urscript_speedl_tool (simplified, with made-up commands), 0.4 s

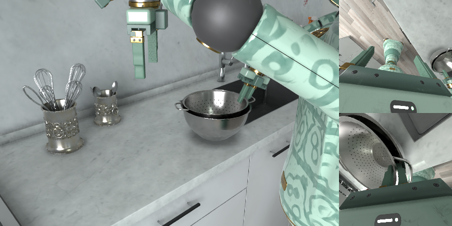R 281 498 1221, -40 91 -9, 88 41 25, 13. L -51 200 703, 0 100 0, 17 0 99, 110. Camera 633, 0 41 91, 100 1 0

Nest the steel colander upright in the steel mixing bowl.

right: speedl(in_tool([-0.004, -0.005, -0.047, 0.00, 0.00, 0.00]), a=5)
right: rq_move(225)
left: speedl(in_tool([0.000, 0.000, 0.000, 0.00, 0.00, 0.00]), a=5)
left: rq_move(0)
